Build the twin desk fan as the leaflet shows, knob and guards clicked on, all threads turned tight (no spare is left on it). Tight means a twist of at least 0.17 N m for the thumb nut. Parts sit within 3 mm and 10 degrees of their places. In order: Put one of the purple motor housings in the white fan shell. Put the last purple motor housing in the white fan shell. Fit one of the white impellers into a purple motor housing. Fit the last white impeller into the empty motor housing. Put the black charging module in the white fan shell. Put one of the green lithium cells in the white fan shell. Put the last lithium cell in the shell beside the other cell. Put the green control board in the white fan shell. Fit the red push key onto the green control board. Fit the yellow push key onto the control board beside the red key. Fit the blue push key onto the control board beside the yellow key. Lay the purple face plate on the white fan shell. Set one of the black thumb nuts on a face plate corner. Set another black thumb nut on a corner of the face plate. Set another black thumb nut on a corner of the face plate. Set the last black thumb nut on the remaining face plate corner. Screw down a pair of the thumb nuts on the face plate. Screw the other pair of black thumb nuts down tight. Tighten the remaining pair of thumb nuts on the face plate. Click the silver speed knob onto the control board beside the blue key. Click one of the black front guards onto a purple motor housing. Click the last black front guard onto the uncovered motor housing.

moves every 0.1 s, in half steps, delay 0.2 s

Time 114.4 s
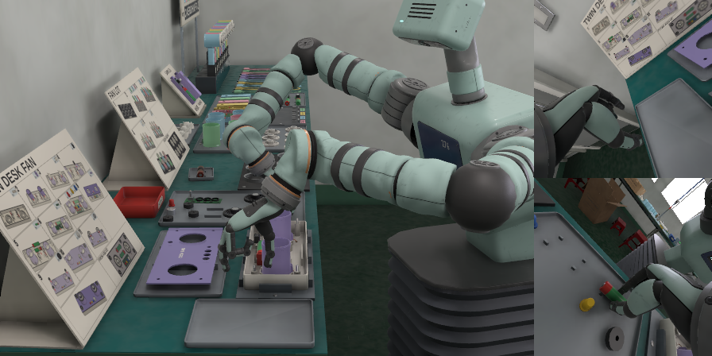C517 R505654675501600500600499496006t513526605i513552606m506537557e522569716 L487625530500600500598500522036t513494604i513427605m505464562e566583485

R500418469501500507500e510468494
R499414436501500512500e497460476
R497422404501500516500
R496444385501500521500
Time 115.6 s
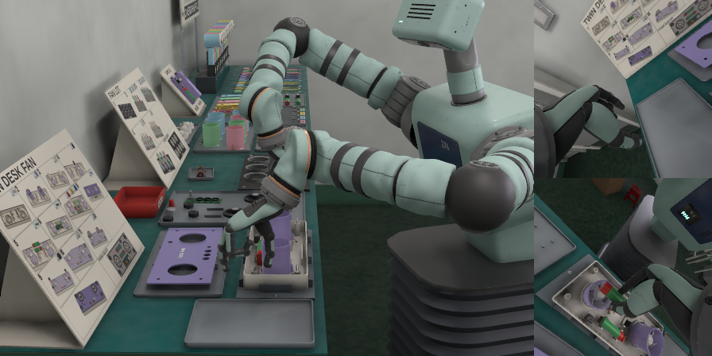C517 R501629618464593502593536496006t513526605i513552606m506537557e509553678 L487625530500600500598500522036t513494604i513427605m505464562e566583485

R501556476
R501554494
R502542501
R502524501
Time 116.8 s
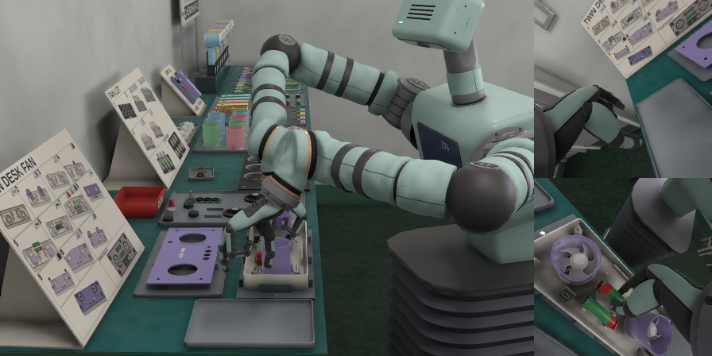C517 R500645608458591502591542496006t512526605i513552606m506537557e504561668 L487625530500600500598500522036t513494604i513427605m505464562e566583485

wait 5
Rt501507499m500500499
R503498504
hold
hold
hold
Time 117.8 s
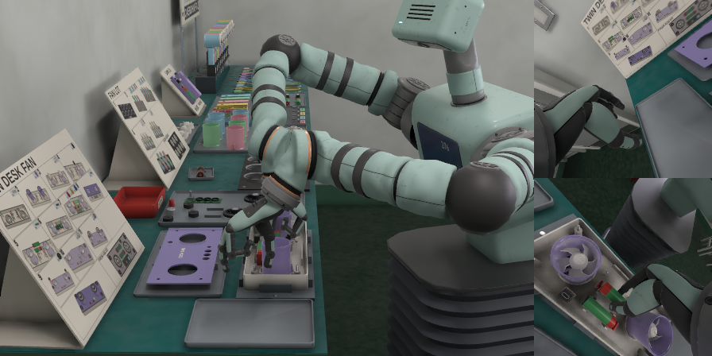C517 R500645608458591502591542496007t513525605i513552606m506537556e504561669 L487625530500600500598500522036t513494604i513427605m505464562e566583485

R502496501502502501500
hold
R502500501502502501500
R504504502
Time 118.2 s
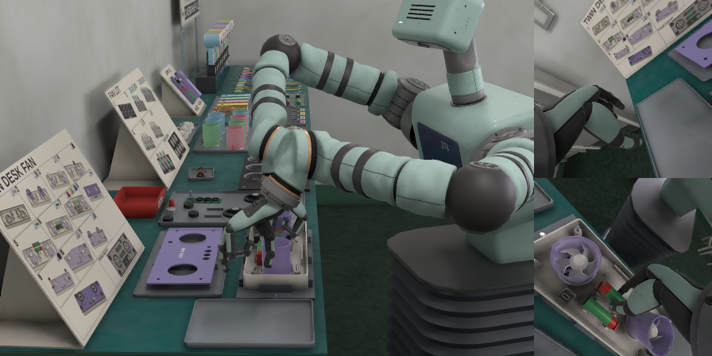C517 R500645608458591503591542496006t513525605i513552606m506537556e504561668 L487625530500600500598500522036t513494604i513427605m505464562e566583485

R504508502
R501510503
R501508503
R502506501
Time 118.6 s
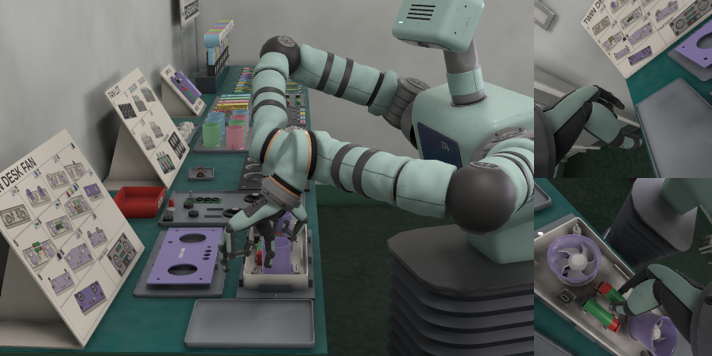C517 R500647608458590504590543495006t513525605i513552606m506537556e504562668 L487625530500600500598500522036t513494604i513427605m505464562e566583485

hold
hold
hold
hold
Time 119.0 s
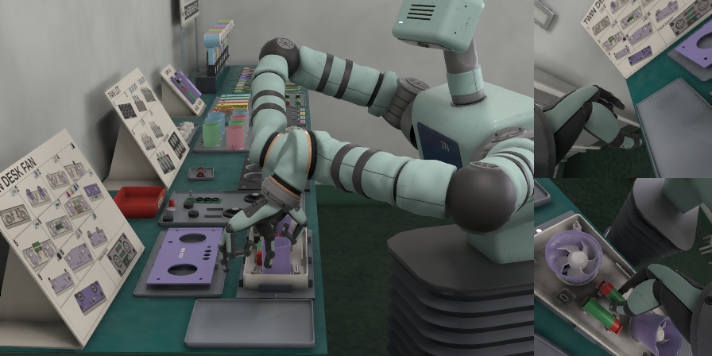C517 R500648608458590504590543495007t512525605i513551606m506537556e504563667 L487625530500600500598500522036t513494604i513427605m505464562e566583485

hold
R503494504
R503488504
R502486501
R502488501
hold
R501494503
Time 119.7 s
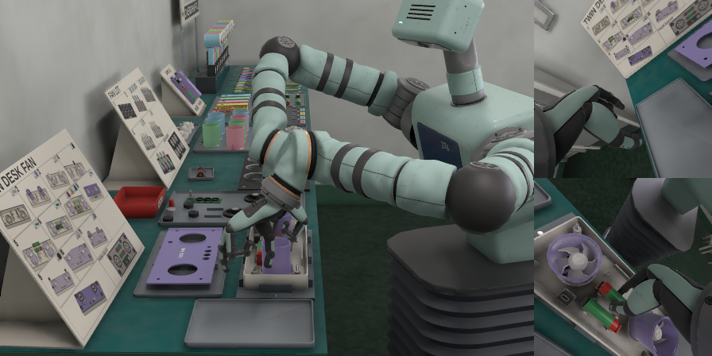C517 R500647608458591504590543495007t513525605i513551606m506537556e504562668 L487625530500600500598500522036t513494604i513427605m505464562e566583485

R501496503
hold
hold
hold
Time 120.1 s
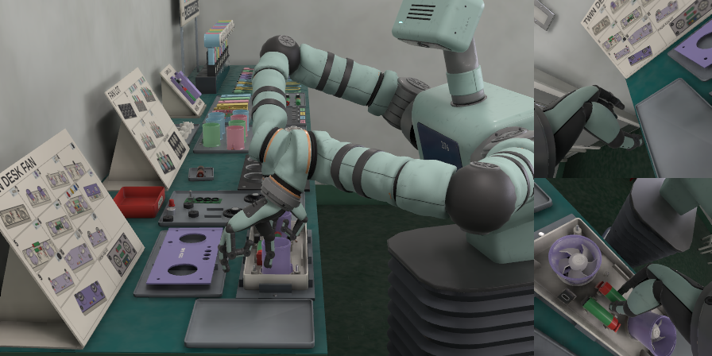C517 R500646608458591504590542495007t513525605i513551606m506537556e504561668 L487625530500600500598500522036t513494604i513427605m505464562e566583485

hold
R502494501499500493500
R500492500496500487500
R499490502494502486500
R499490502496502487500
R502494501497500492500
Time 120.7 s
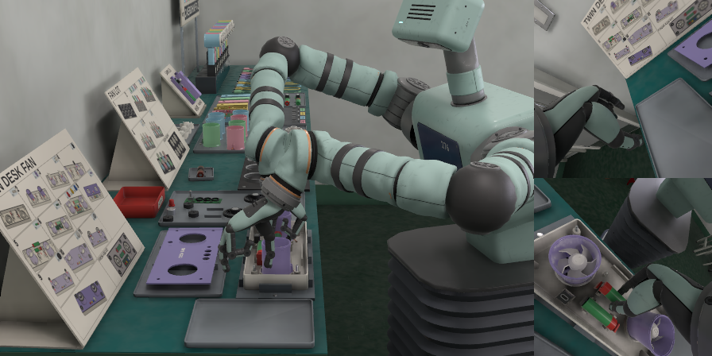C517 R500645608464593502593536494007t513525605i513551606m506537556e504563670 L487625530500600500598500522036t513494604i513427605m505464562e566583485

hold
hold
hold
hold
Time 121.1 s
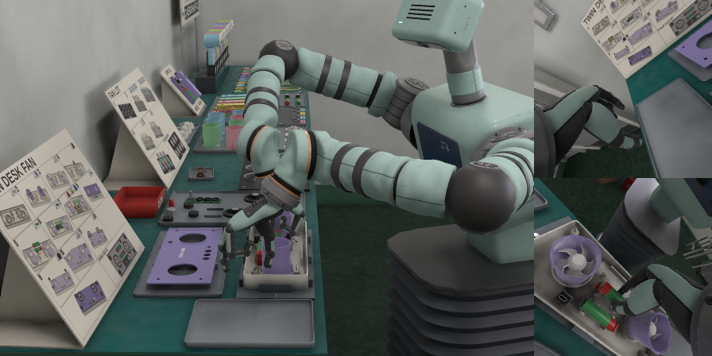C517 R500645607468595501595532493007t513525605i513551606m506537556e503564670 L487625530500600500598500522036t513494604i513427605m505464562e566583485

hold
Rt502508498
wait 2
R502496501502498501500
R502498501504498500500
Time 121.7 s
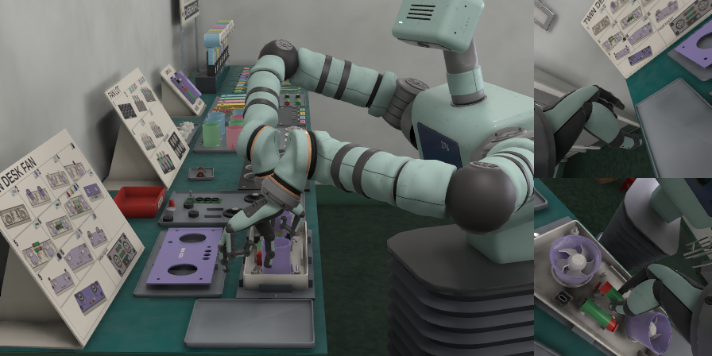C517 R500645607468595501595532493006t514525605i513552606m506537556e503564670 L487625530500600500598500522036t513494604i513427605m505464562e566583485

R502502501
R502504501
R501508503
R501510503
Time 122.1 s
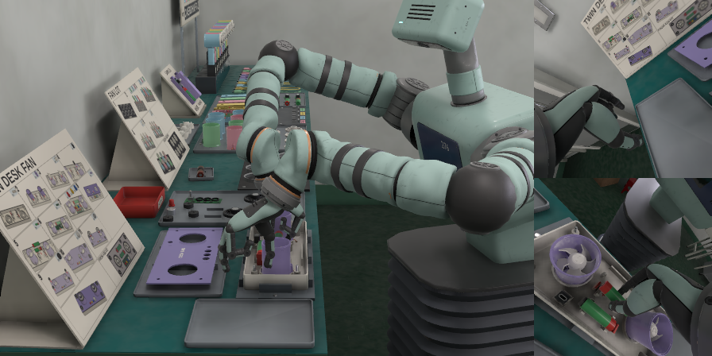C517 R500645607468595503595532495006t514525605i513552606m506537556e503564669 L487625530500600500598500522036t513494604i513427605m505464562e566583485

R502508501
R504504502
hold
Rt499507498
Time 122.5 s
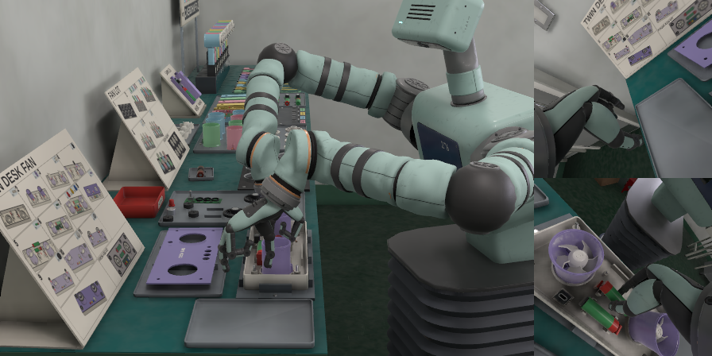C517 R500648607468595503595532495006t514525605i513552606m506537556e503566668 L487625530500600500598500522036t513494604i513427605m505464562e566583485

hold
hold
hold
R502494501
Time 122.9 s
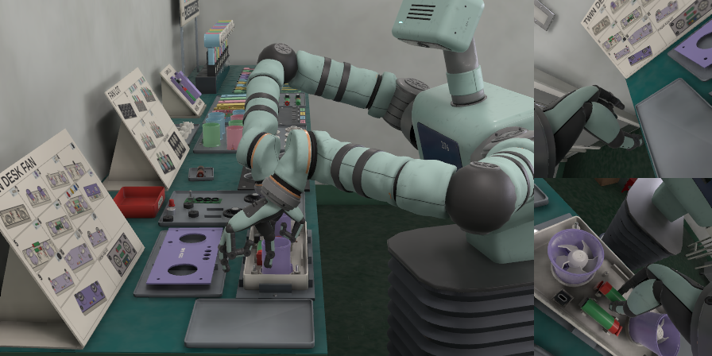C517 R500648607468595503595532495007t513525605i513552606m506537556e503566668 L487625530500600500598500522036t513494604i513427605m505464562e566583485

R502488501
R502486501
R501488503
R501492503
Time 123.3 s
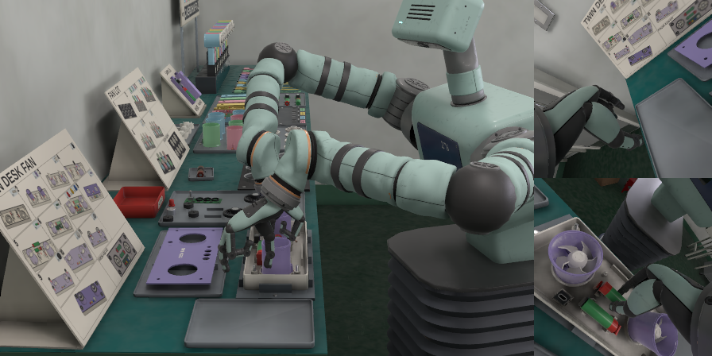C517 R500647607468595502595532495007t513525605i513551606m506537556e503565668 L487625530500600500598500522036t513494604i513427605m505464562e566583485

hold
hold
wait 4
R502496501500500496500
R502496501500500491500
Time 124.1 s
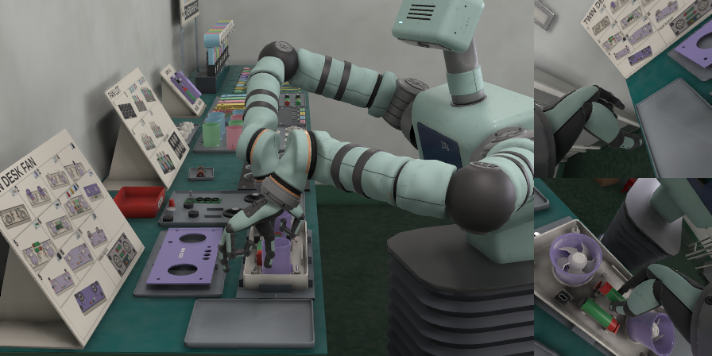C517 R500646607468595502595532495007t513525605i513551606m506537556e503565669 L487625530500600500598500522036t513494604i513427605m505464562e566583485

R500502500499500493500
R500508500
R501508503
R503506504500500500500
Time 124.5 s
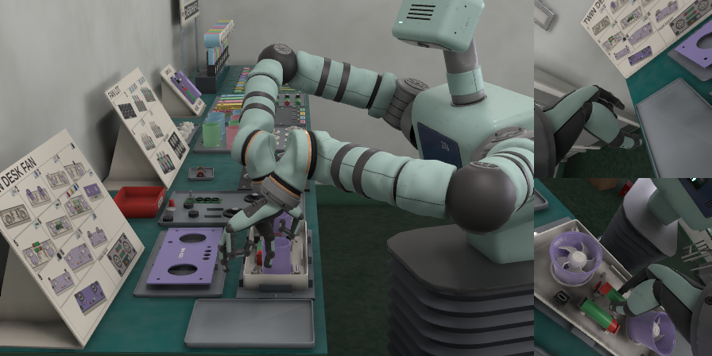C517 R500647607473596502596527495007t513525605i513551606m506537556e502567668 L487625530500600500598500522036t513494604i513427605m505464562e566583485

hold
hold
hold
hold
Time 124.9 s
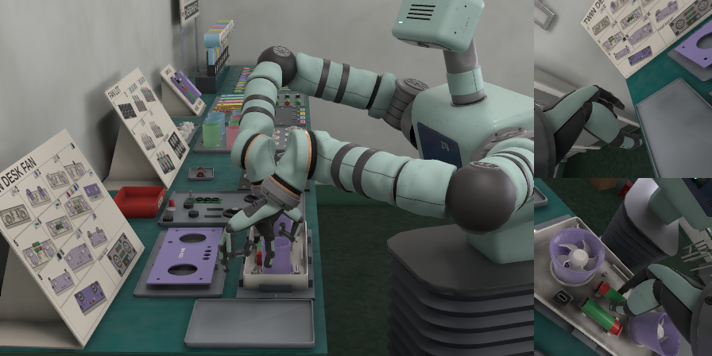C517 R500648607473596502596527495007t513525605i513551606m506537556e502567668 L487625530500600500598500522036t513494604i513427605m505464562e566583485

hold
R502492501t501508498
R502488501
R502488501
R502488501
hold
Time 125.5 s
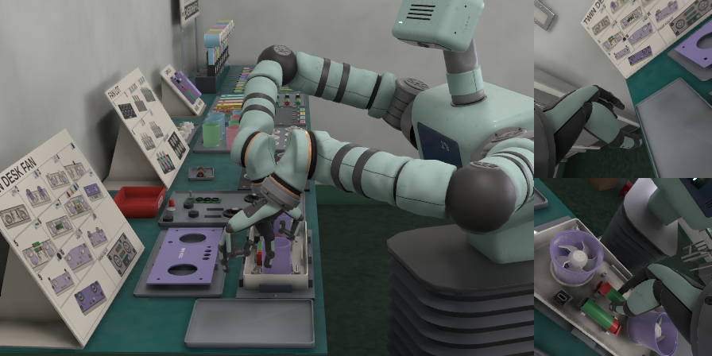C517 R500646607473596502596527495007t513525605i513552606m506537556e503566668 L487625530500600500598500522036t513494604i513427605m505464562e566583485

hold
hold
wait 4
R501496503500498496500
R501496503500496491500
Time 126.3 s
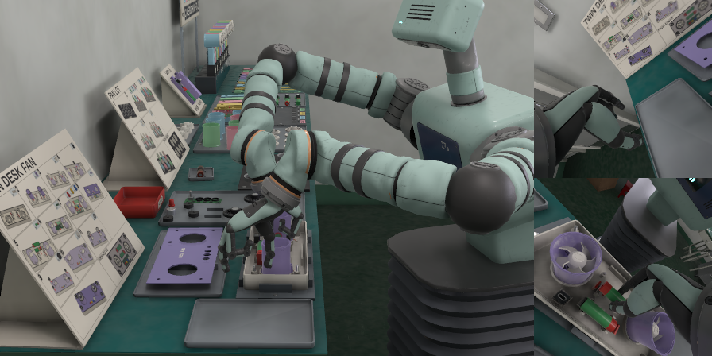C517 R500646607473596502596527495007t513525605i513552606m506537556e503566668 L487625530500600500598500522036t513494604i513427605m505464562e566583485

R501502503
R503506504
R503506504501500498500
R502506501
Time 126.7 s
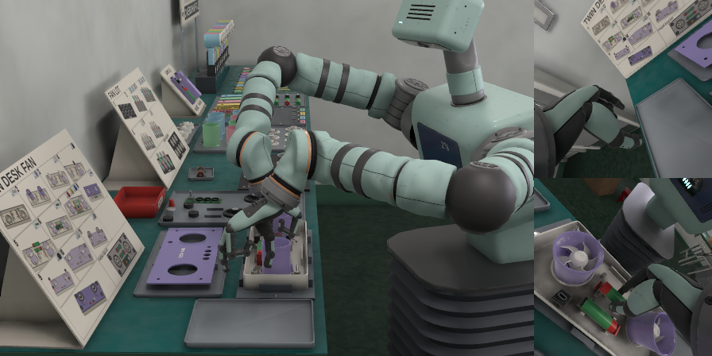C517 R500647607477597502597523496007t513525605i513552606m506537556e502568668 L487625530500600500598500522036t513494604i513427605m505464562e566583485

R502502501
hold
hold
hold
hold
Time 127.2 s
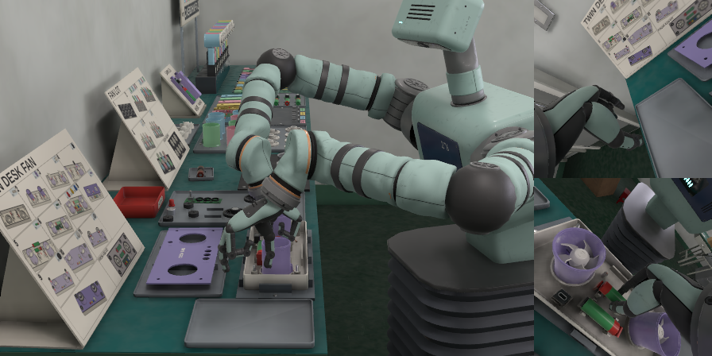C517 R500648607478597502597522497007t513525605i513552606m506537556e502568668 L487625530500600500598500522036t513494604i513427605m505464562e566583485

R501494503
R501488503
R502486501
R504488502
R502492501
R502494501
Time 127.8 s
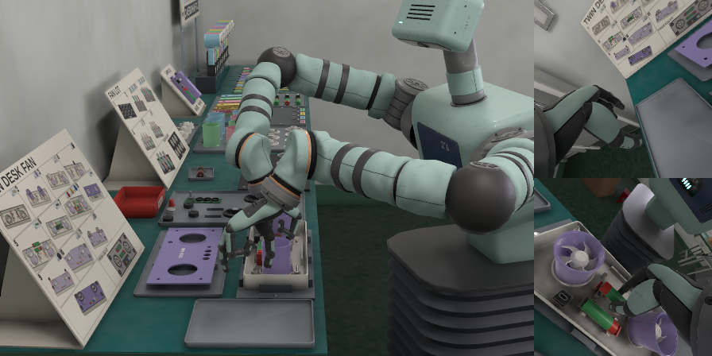C517 R500646607478597503597522497007t513525605i513552606m506537556e502568668 L487625530500600500598500522036t513494604i513427605m505464562e566583485

hold
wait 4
R502498501499500502500
hold
R502502501
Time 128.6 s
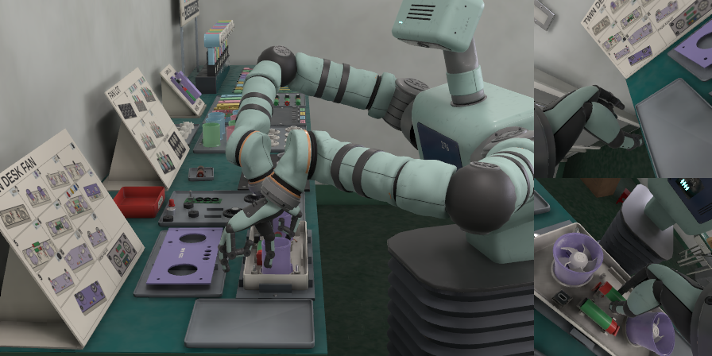C517 R500645607478597503597522497007t513525605i513552606m506537556e502567668 L487625530500600500598500522036t513494604i513427605m505464562e566583485

R502508501
R502510501
R501506503
R503502504
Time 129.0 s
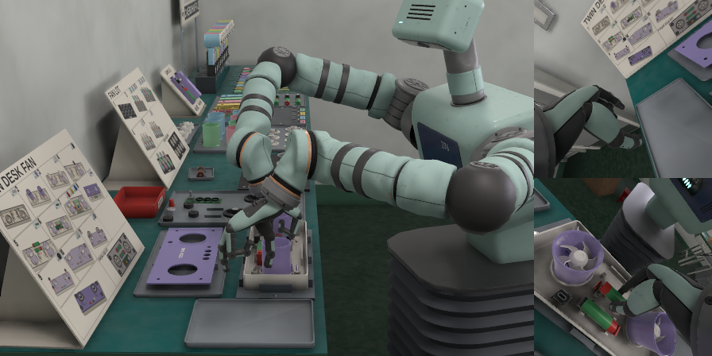C517 R500647607477597502597523497007t513525605i513552606m506537556e502568668 L487625530500600500598500522036t513494604i513427605m505464562e566583485

hold
hold
hold
hold
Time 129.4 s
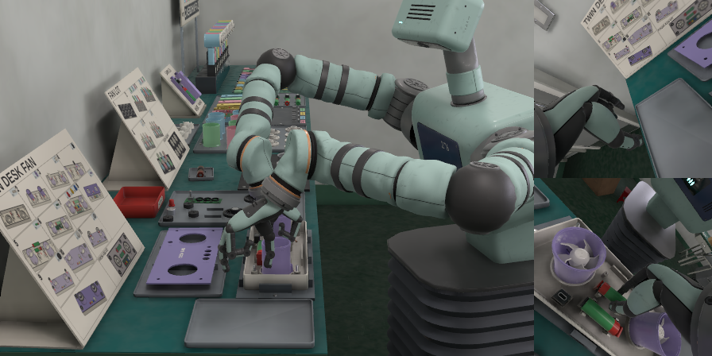C517 R500648607477597502597523497007t513525605i513551606m506537556e502568668 L487625530500600500598500522036t513494604i513427605m505464562e566583485

R502492501
R502488501
R502488501
R502488501
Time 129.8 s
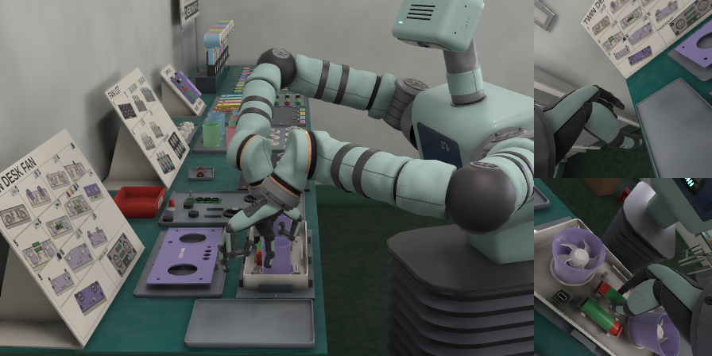C517 R500647607477597502597523497007t513525605i513552606m506537556e502568668 L487625530500600500598500522036t513494604i513427605m505464562e566583485

hold
hold
R501496503
hold
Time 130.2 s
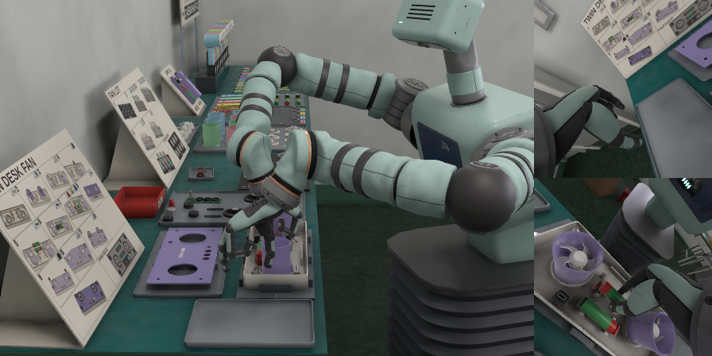C517 R500646607477597502597523497007t513525605i513552606m506537556e502567668 L487625530500600500598500522036t513494604i513427605m505464562e566583485

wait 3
R504498502501498503500
R504498502503496504500
R502502501
R502506501
R501506503
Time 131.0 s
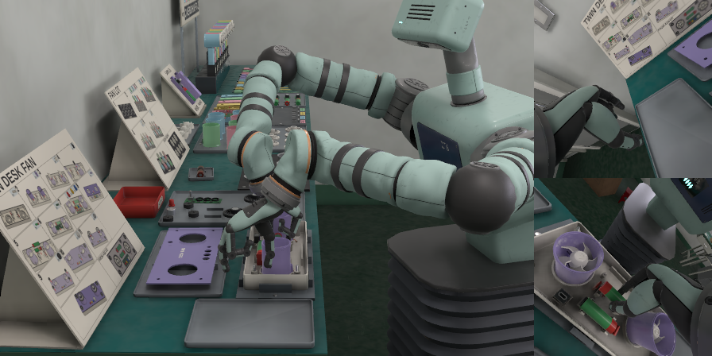C517 R500646607476597503597524499007t513525605i513552606m506537556e502567667 L487625530500600500598500522036t513494604i513427605m505464562e566583485

R501504503
hold
hold
hold
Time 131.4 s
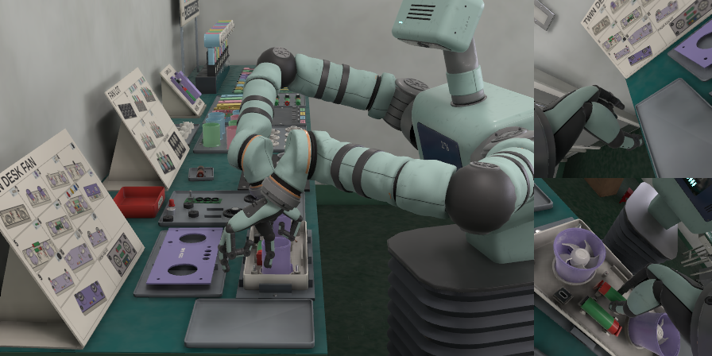C517 R500648607476597503597524499007t513525605i513551606m506537556e502568667 L487625530500600500598500522036t513494604i513427605m505464562e566583485

hold
hold
R504494502t499508498
R504490502
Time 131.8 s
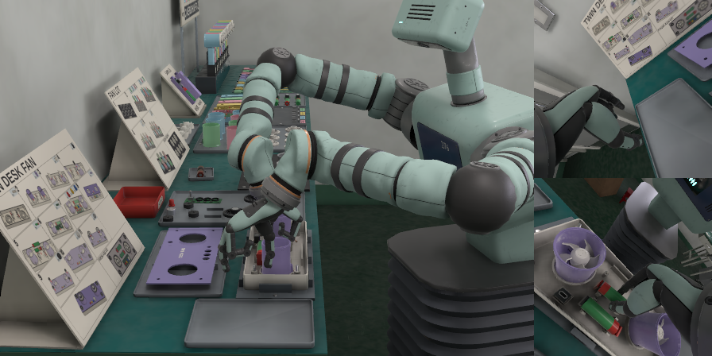C517 R500648607476597503597524499007t513525605i513551606m506537556e502568667 L487625530500600500598500522036t513494604i513427605m505464562e566583485

R502486501
R501486503
hold
hold
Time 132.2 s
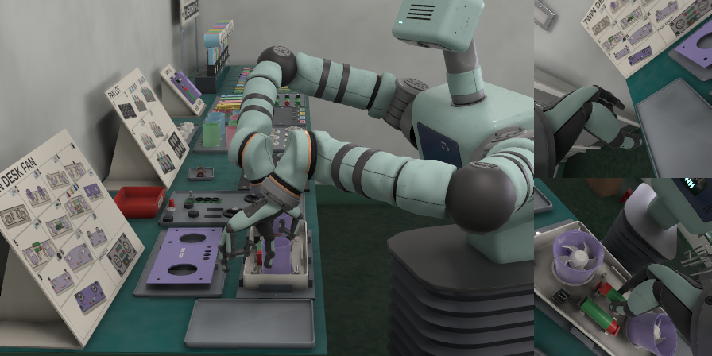C517 R500646607476597503597524499006t512525605i513552606m506537556e502567667 L487625530500600500598500522036t513494604i513427605m505464562e566583485

hold
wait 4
R504496502500502504500e503492495
R504496500499502511500
R506498501500504518500
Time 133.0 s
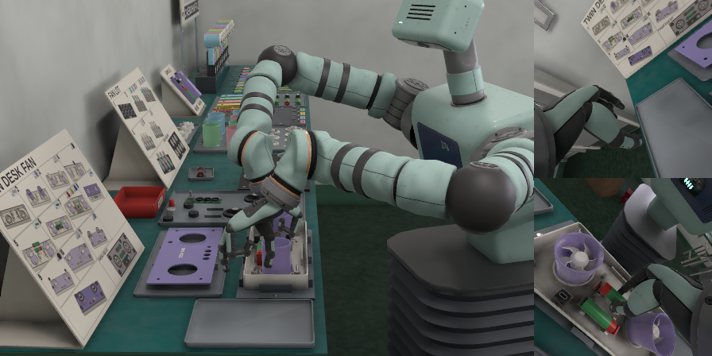C517 R500646607474597503597526498006t512525605i513552606m506537556e503566667 L487625530500600500598500522036t513494604i513427605m505464562e566583485

R505498503500506522500
R504498502501506521500
R504500502500504513500
R504504502501502507500
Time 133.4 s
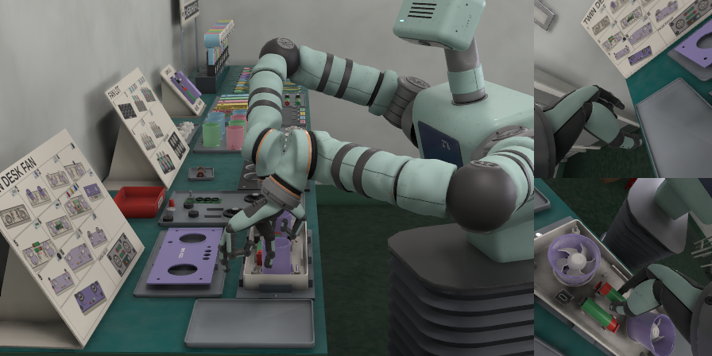C517 R500646607462593504592538495006t512525605i513552606m506537556e504563667 L487625530500600500598500522036t513494604i513427605m505464562e566583485

R501506503
R501506503
R502504501t502508498
R502502501
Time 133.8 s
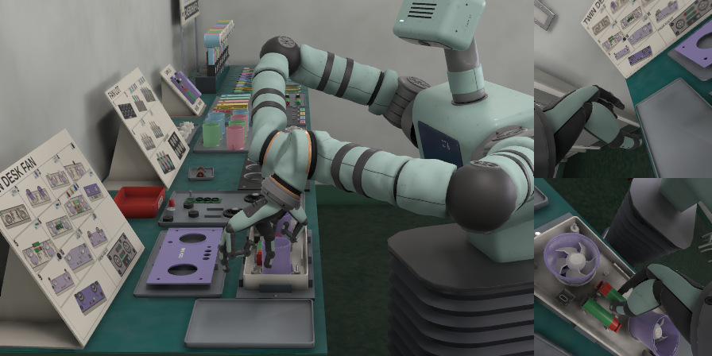C517 R500647607458591506590542494006t512525605i513552606m506537556e504562666 L487625530500600500598500522036t513494604i513427605m505464562e566583485

hold
hold
hold
hold
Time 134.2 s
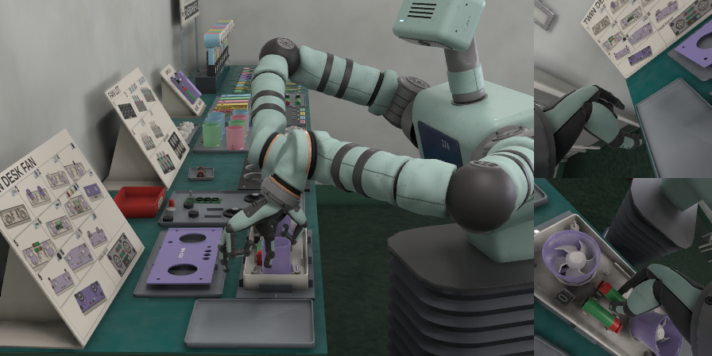C517 R500648607458591505590542494006t513525605i513552606m506537556e504562666 L487625530500600500598500522036t513494604i513427605m505464562e566583485

R504502502
R504506502499498502500
R502508501
R501508503t500506498i501495498
R501506503t500502500i500498500
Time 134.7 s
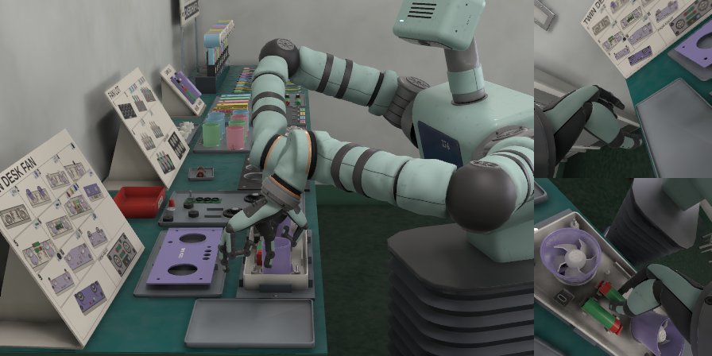C517 R500650607457590505590543495006t513525605i513552606m506537556e504563666 L487625530500600500598500522036t513494604i513427605m505464562e566583485

Rt500499500i500501500
Rt500499500i500501500
Rt500498500i500502500
Rt500498500i499502500
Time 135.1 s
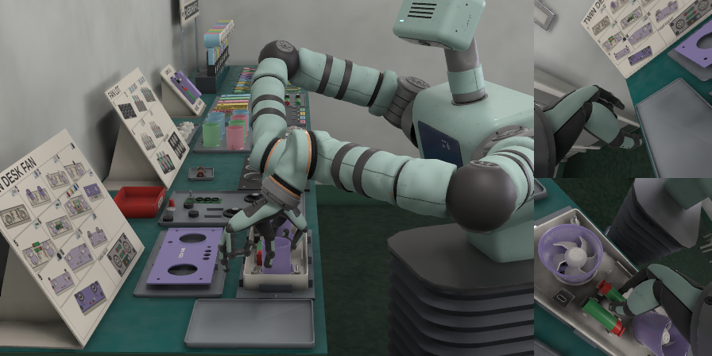C517 R500651607457590505590543495009t513524605i513553606m506537556e503564666 L487625530500600500598500522036t513494604i513427605m505464562e566583485

Rt500495500i499506500m500500501
Rt500497499i500505499m500499503
Rt500499499i500503499m500500504
Rm499500504
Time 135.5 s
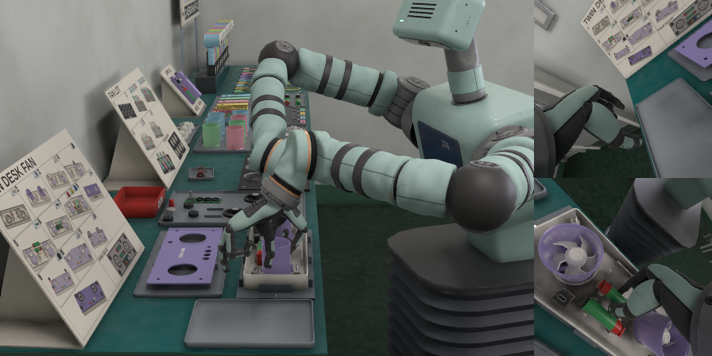C517 R500651607457590505590543495014t513521605i512557606m506537556e503564666 L487625530500600500598500522036t513494604i513427605m505464562e566583485

Ri500499500
Ri500499500m500500502
Rm500500502
hold
hold
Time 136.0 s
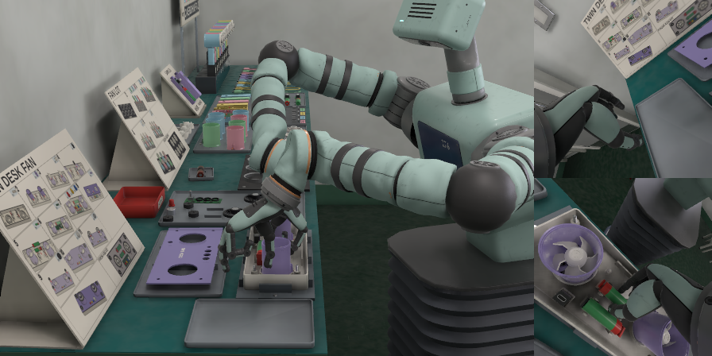C517 R500651607457590505590543495014t513521604i512558605m505536562e503564666 L487625530500600500598500522036t513494604i513427605m505464562e566583485

R508484502
R513466500498498499500
R513446502500496500500
R507430508500494500500t500502500i500497500
R495420522501482503500t500504500i500496500
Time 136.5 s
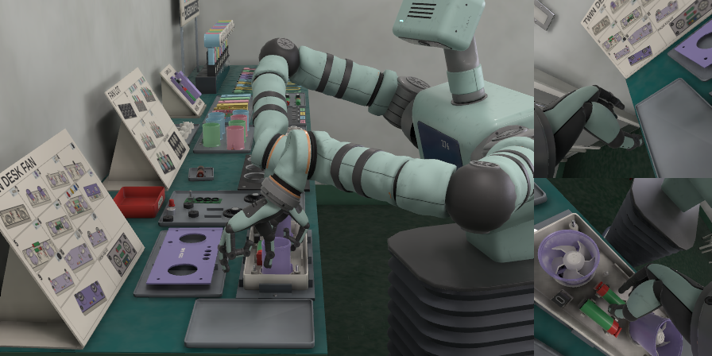C517 R502646607458590504590543495014t513521604i512558605m505536562e505560667 L487625530500600500598500522036t513494604i513427605m505464562e566583485

R483422538502470505500i500496500
R474444554504456506500t500503500i501496499m500500499
R466470566504446506500t500500501i500499500m500501500
R462488570505442507500t500501500i500497500
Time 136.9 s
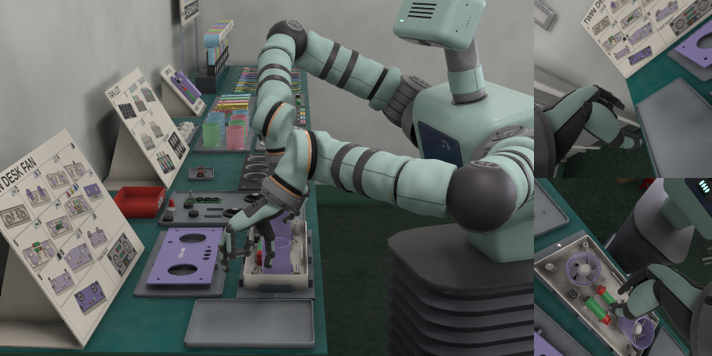C517 R500630613455589497588545511009t513524604i513554605m505536562e510551676 L487625530500600500598500522036t513494604i513427605m505464562e566583485

R464496571507442508500t500504499i500495499m500500498
R464498571507442508500t500501500i500501500m500500501
R462498570509442509500m500500501e520490540
R464498569511442510500m500500501e522490536
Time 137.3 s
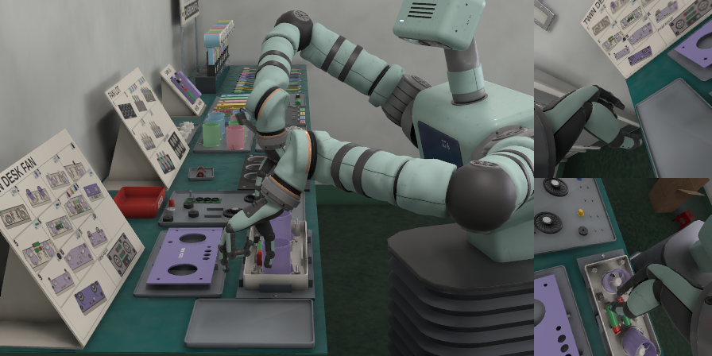C517 R493628625455587482576548544006t513526604i513551605m505537562e513549684 L487625530500600500598500522036t513494604i513427605m505464562e566583485

R463498569512440508500e522494540
R463498569512440508500e522498540
R462500570512442508500e521504542
R462506570514442507500e516520548
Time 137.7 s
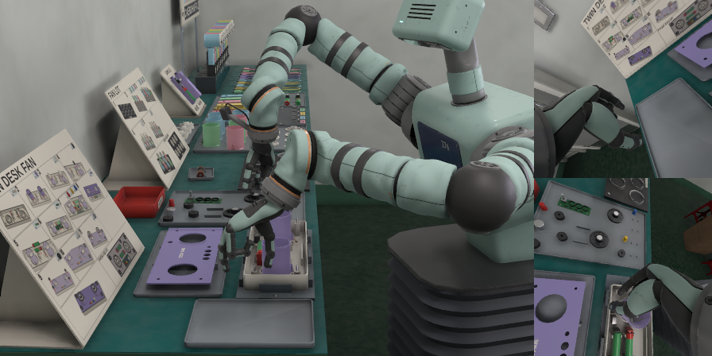C517 R483628641463587466541548578007t513525605i513554605m505537562e520547697 L487625530500600500598500522036t513494604i513427605m505464562e566583485

R461510568514442507500e513534554
R461516568514442507500e514538552
R461518568515444510500e517536549
R463518569516444508500e519534546
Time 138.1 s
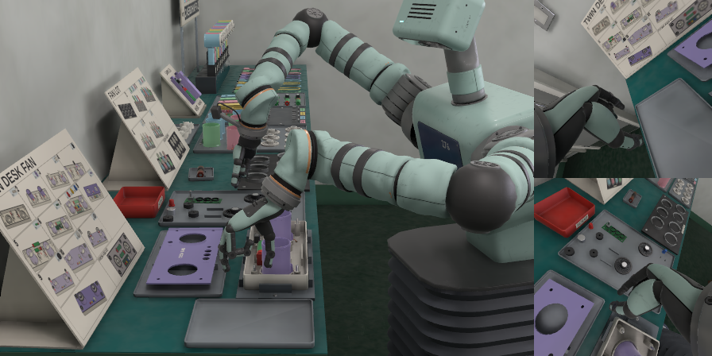C517 R476629654473588461506542590008t513525605i513554605m505537562e523551706 L487625530500600500598500522036t513494604i513427605m505464562e566583485

R464516567516442508500e522536545
R462516566518442509500e521532538
R462518566519444507500e519526530
R462518566519444507500e518526527
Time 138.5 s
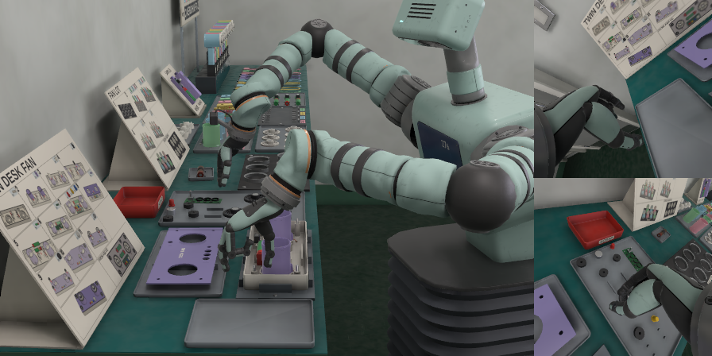C517 R468633668486591462465532588008t513525605i513554605m505537562e528559717 L487625530500600500598500522036t513494604i513427605m505464562e566583485

R462518566520444508500e515526523
R464516567523444507500
R465516565523444507500
R463518564521444506500
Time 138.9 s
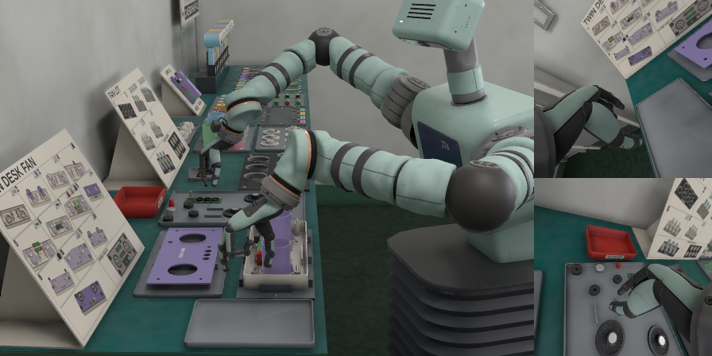C517 R459639685497596473426516565008t513525605i513554605m505537562e534565725 L487625530500600500598500522036t513494604i513427605m505464562e566583485

R464518562523446507500
R467516560523448507500
R472516555521454506500
R479512541515468506500
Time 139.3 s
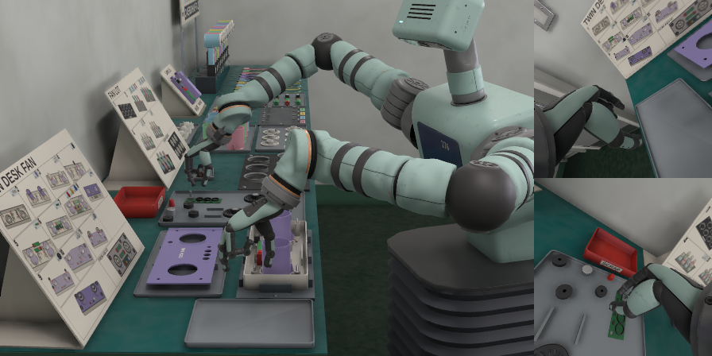C517 R452642697501599487407506536008t513525605i513554605m505537562e535567726 L487625531500600500598500522036t513494604i513427605m505464562e566583485

R487508525510480503500
hold
R501498503502498501500
hold
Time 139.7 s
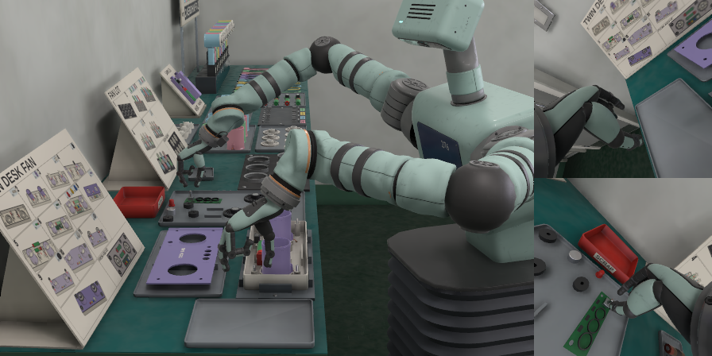C517 R447646707500600499401500511008t513525605i513554605m505537562e534569726 L487625531500600500598500522036t513494604i513427605m505464562e566583485

R503496499
hold
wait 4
R502496496
R503496495
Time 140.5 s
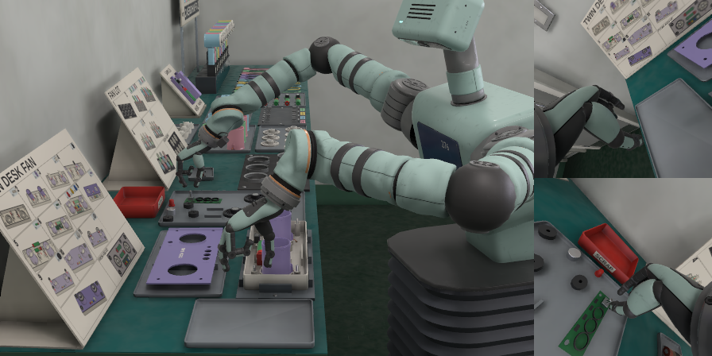C517 R446646707500600500401500510008t513525605i513554605m505537562e534569726 L487625531500600500598500522036t513494604i513427605m505464562e566583485

hold
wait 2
R503498499
R504500497
R504512497
